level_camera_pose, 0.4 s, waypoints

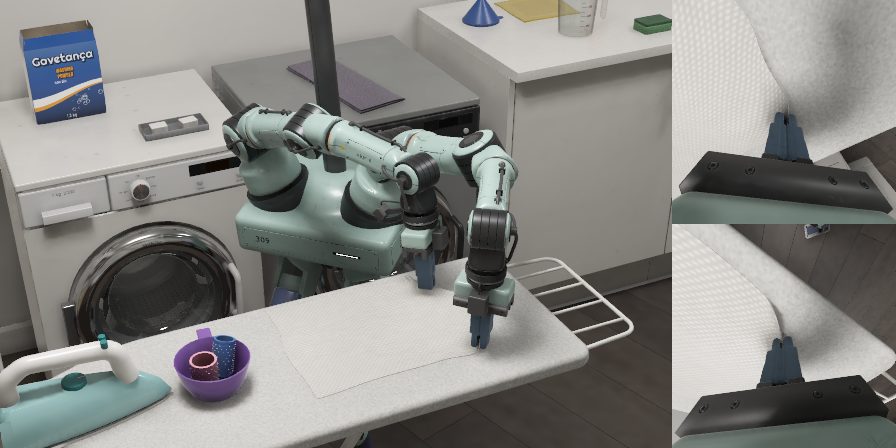R 139 1105 1719, 8 99 -7, 41 3 91, 2. L 220 1107 1532, -3 100 1, 92 3 -39, 5. Camera 2002, -1 49 87, 100 3 0
R535776680508599493541503591002 L555777633497600501592503461005

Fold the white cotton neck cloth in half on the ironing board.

R533769680510599492548503588000 L551770632498600501592502462006
